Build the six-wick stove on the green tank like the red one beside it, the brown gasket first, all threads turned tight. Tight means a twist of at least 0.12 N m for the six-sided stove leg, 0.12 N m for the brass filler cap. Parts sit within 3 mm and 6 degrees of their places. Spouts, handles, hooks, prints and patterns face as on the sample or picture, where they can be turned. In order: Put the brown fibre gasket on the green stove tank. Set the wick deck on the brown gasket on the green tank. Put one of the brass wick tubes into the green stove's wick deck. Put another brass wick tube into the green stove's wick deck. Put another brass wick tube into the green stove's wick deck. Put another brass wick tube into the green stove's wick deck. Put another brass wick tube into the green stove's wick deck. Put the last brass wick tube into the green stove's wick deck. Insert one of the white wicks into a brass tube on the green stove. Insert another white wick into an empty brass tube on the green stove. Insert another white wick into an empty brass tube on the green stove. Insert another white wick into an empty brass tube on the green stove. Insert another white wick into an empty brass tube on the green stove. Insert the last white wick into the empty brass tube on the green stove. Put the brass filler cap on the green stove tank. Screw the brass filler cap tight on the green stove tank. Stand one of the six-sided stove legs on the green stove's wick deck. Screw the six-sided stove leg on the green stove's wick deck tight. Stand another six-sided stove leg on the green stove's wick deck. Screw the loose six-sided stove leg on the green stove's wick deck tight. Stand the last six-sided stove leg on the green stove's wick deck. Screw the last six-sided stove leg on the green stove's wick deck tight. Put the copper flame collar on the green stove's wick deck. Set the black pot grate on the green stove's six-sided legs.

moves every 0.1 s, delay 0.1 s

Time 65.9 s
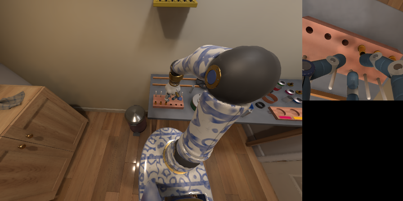C556 R529645347500600500402500521023t500480646i517510647m483510646e536534281

R491515499500499501500
R497509500
hold
hold
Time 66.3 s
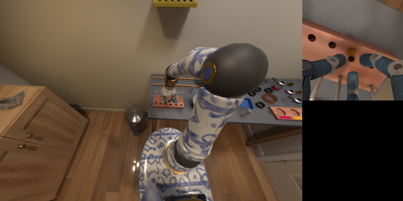C556 R525651347500600500402499520023t500480646i517510647m483510646e535535285

R501500500
R501502500
R501505500
R501509499500500499500
